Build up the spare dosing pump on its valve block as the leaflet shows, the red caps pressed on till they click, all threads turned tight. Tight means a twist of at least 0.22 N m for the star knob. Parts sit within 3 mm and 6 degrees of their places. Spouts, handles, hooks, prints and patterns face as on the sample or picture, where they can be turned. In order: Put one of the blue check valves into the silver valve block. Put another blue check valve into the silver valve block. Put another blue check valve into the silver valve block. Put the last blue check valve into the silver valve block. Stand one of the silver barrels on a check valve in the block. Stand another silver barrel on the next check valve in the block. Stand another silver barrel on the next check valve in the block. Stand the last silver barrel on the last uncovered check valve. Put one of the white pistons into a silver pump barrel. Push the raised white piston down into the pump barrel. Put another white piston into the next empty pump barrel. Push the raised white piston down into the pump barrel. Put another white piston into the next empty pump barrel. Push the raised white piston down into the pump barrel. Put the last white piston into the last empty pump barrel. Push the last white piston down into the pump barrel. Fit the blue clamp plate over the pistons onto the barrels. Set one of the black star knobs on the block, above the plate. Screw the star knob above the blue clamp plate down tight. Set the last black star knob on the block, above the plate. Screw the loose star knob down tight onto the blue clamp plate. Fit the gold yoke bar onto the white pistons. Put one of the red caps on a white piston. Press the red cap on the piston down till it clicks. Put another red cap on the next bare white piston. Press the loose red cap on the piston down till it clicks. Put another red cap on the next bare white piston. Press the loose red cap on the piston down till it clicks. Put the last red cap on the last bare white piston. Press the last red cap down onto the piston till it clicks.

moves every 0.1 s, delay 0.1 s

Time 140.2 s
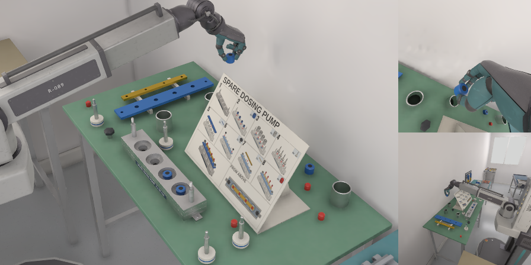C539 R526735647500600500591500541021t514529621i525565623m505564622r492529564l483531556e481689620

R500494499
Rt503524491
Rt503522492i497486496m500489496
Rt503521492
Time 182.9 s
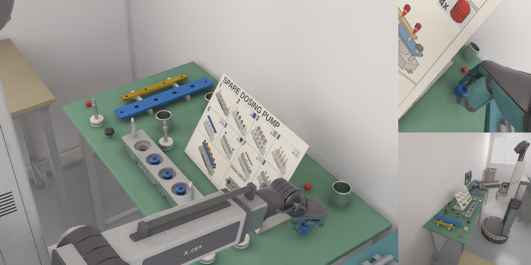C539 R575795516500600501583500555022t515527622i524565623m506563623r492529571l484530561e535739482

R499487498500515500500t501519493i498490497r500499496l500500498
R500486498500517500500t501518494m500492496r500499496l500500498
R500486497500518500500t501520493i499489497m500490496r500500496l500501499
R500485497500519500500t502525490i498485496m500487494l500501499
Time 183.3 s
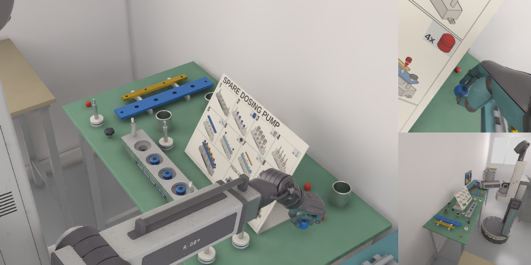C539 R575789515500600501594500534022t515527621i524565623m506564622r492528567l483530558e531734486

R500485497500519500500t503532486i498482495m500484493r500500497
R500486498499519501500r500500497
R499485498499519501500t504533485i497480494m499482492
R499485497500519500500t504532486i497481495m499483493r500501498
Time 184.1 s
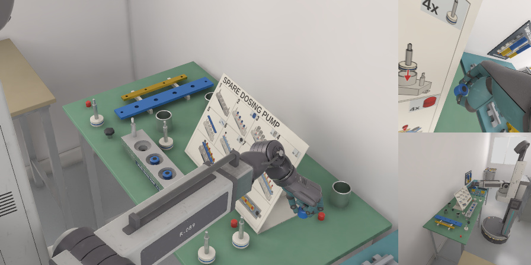C539 R573776513501600501597500476022t515527622i524565623m506563623r492529564l483531557e528724497

R497486498499519501500t502517495i498490498m500492497
R496485499499519500500t501515495i498491498
R494485499500519500500m500493497
R493485499500519501500t501515496i499492498
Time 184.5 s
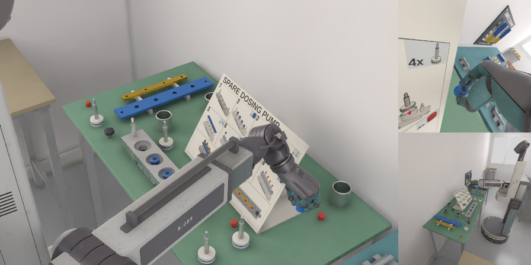C539 R571769512501600500586500449023t515527622i523565623m506563623r492529564l483531556e528718504

R489484501500519501500t501518495i499490498m500492497
R483484504499517501500t502523492i498487497m500489496
R471488510499508500500t502525491i498486496m500488495
R462495515500497500500t502523492i498487497
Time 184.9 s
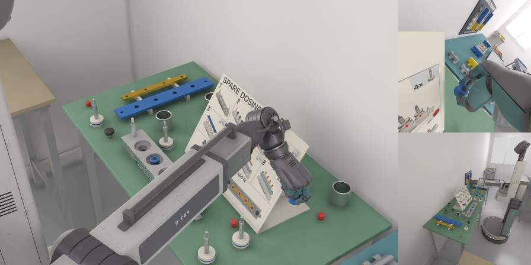C539 R564763514501600500573499432022t514527622i524565623m506563623r492529564l483531556e527714509

R463502516500488501500t502521493i498488497m500490496
R469507517500482501500
R474510516500480501500t502520493i498489497m500491496
R478510514500482501500t502517495i499491498m500492497
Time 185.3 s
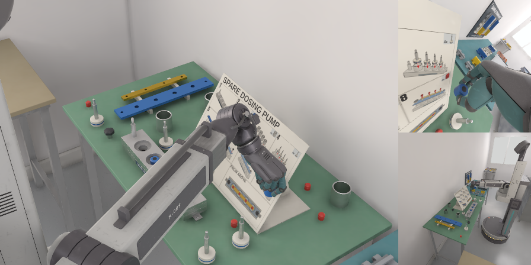C539 R549764521501600500585499447022t514527622i523564623m506563623r492529564l483531556e512714512

R487506508500489500500t502518494i499490498m500491497
Rt502517495i499491498m500492497
R501500500t501515496m500493498r499500498
Rt501512496i498493498m500494497
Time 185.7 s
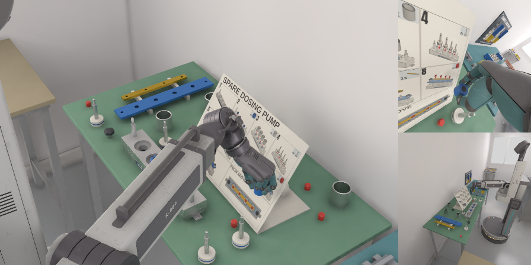C539 R544766524501600500591499459023t514527622i524565623m506564623r492529564l483531556e504716510

R502500500500500501500m500494498
Rl500500501
R496502503500496500500t502517495i499491498m500493497
R486507510500488500500t502521493i498489497m499490496
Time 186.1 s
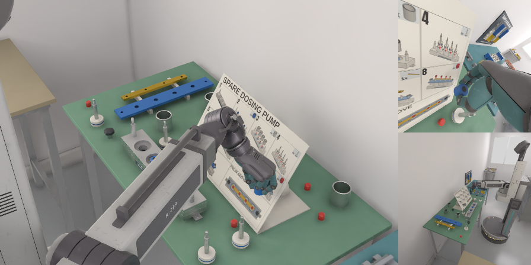C539 R543767525500600499592499461023t514526622i524565623m507564623r492529564l483531556e504716511

R478511516500482500500t503522493i498488497m499489496
R475512518500481500500t503524492i498487497
R474512520501481500500t503527490i498485496m500487495
R472513522501481500500t503528489i498484496m500486494
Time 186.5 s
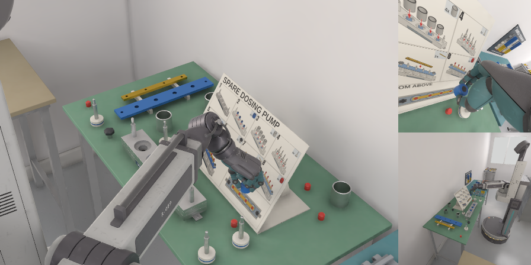C539 R532772533501600499599499487022t515527622i524565623m506563623r492529564l483531556e494721510

R468514525500481501500t503527490
R464514530500482501500t503525491i498486496m499488495
R462513533501484501500t502522492i498488496m499489495
R461512535501487501500t502519493i498490497m500491496
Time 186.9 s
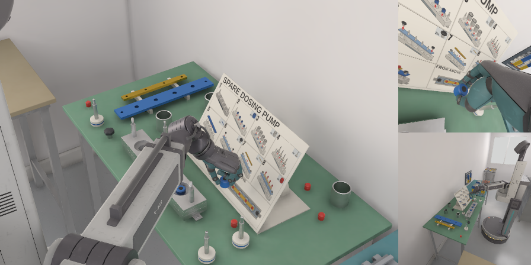C539 R517778545501600499599499514022t515527622i524564623m506563623r492529564l483531556e482725514

R461510536501491500500t502516495i498491498m500492497
R461509537t502517495i498490498
R461507538500499501500t502521493i498488497m499490496
R462504538500501501500
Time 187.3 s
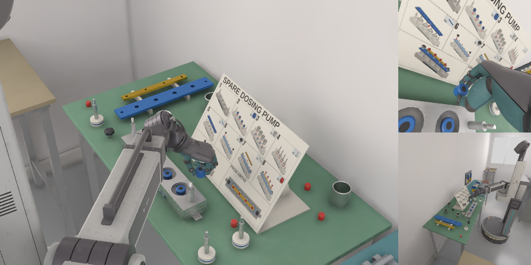C539 R499782561502600499598498522022t515527622i524565623m506563623r492529564l483531556e469729527

R462502538500502501500t502519493i498489497m500491496
R462501539501503501500t502519494
R462501539
R461500537t502522492i498488497m500490496
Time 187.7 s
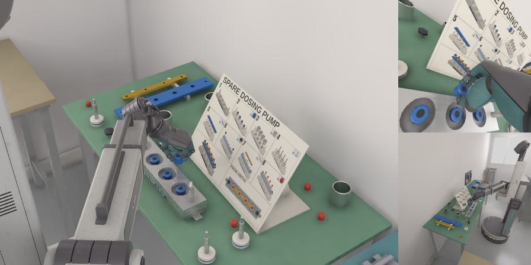C539 R482783578502600500598498518022t515527622i524564623m506563623r492529564l483531556e455730544

R460499536500497501500t502523492i498487497
R460500535500492500500
R463501530500487500500
R470501522500485501500t502522493
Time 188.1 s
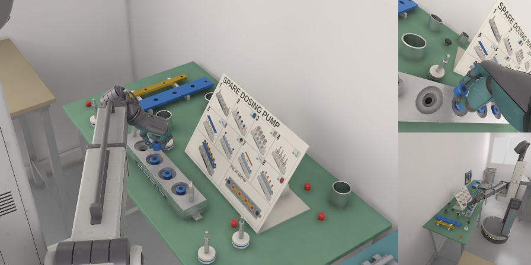C539 R465783593502600499596498529022t515527622i524564623m507563623r492529564l483531556e440730557

R479501515500486501500
R486502509501488501500t502520493i498489497m499491496
R491503505501492500500t502516495i498491498m500493497
R495504504500496500500t501513496i498493498m500495498
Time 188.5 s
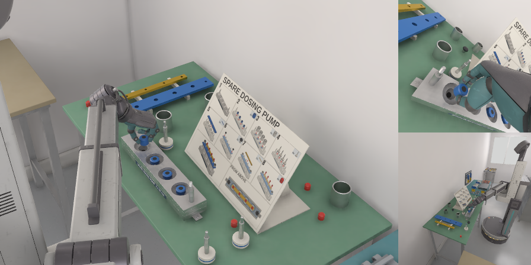C539 R457784598502600500589498545022t515527622i524564623m506563623r492529564l483531556e436731558

R498504503500498501500
R500502501m500494498
Rt501515495i499491498m500493497
Rt502518495i499489498m500491497
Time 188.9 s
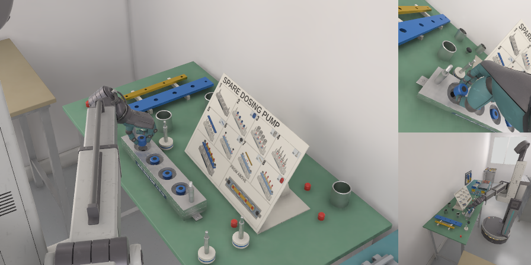C539 R456786599501600500589499546023t515526622i523565623m507564623r492529564l483531556e435732558

Rt502519494
Ri498488497m499491496
R502499500i498489497
Rt502516495i498490498m499492497
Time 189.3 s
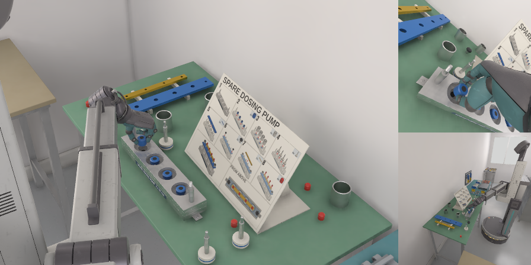C539 R456785599501600500589499546022t515527622i524564623m506563622r492529564l483531556e435732558

R502499500
Rt502517495
hold
Rt501515496i498492498m500494498
R501500500t501513496i498493498
